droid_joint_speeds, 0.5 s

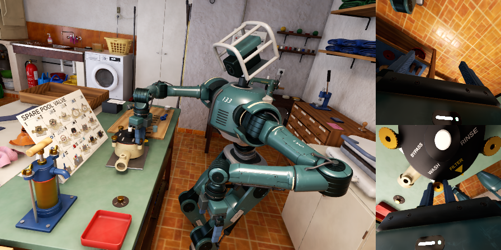R joints 85 16 -79 87 -95 99 113, 474 -26 952, 0 0 -100, -68 -73 0, 23. L joints 101 100 -115 129 -101 80 -149, 281 403 853, 0 0 -100, 0 100 0, 110. Torso joints 359. Base. Camera 571 916 1437, -29 -88 -38, -96 27 12

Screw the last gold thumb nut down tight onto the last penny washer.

[-0.01, 0.00, 0.02, 0.00, -0.02, 0.02, 0.89, 0.87, 0.00, 0.00, 0.00, 0.00, 0.00, 0.00, 0.00, 0.00, 0.000, 0.000, 0.000, 0.000]
